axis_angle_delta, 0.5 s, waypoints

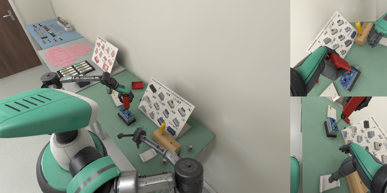R 336 11 133, 1 0 -100, 62 78 1, 96, tips 15 -12 123, 21 106 124, 4 106 125, -13 107 122, -28 104 102. L 409 229 251, -2 -4 -100, -87 50 0, 36, tips 15 -21 124, 21 -71 126, 5 -71 125, -12 -61 121, -28 -66 109. Base. Camera 26 -442 1036, 45 55 -70, 77 -64 -1

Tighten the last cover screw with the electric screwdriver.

right position: 0.0 0.0 0.0; thumb: 0.0 0.0 0.0; index: 0.0 0.0 0.0; middle: 0.0 0.0 0.0; ring: 0.0 0.0 0.0; little: 0.0 0.0 0.0
left position: -0.1 0.1 -0.7; rotation: 0.42 0.91 -0.03 0.2; gripper: 2.0; thumb: 0.3 -4.1 -1.6; index: -0.1 2.6 -0.9; middle: -0.1 1.4 -0.4; ring: 0.0 0.0 -0.1; little: 0.0 0.0 0.0
base: 0.0 0.0 0.0
